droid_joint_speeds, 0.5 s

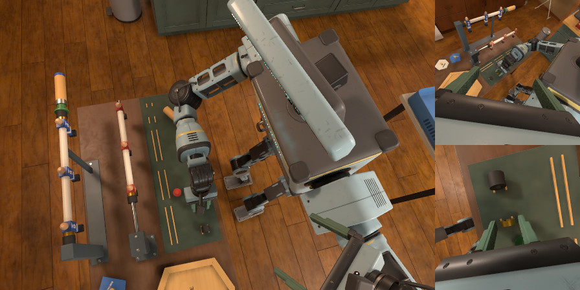R joints 75 10 -84 102 -128 76 2, 368 97 21, 8 34 -94, 100 -7 6, 44. L joints 55 101 27 120 -31 84 -2, 253 291 557, 37 -65 -66, -83 -55 8, 110. Torso joints 457. Base. Camera 445 239 1075, -19 -32 -93, -95 31 9

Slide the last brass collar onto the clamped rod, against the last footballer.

[0.02, 0.00, 0.01, 0.03, 0.02, 0.03, 0.01, 1.00, 0.00, 0.00, 0.00, 0.00, 0.00, 0.00, 0.00, 0.00, 0.000, 0.000, 0.000, 0.000]
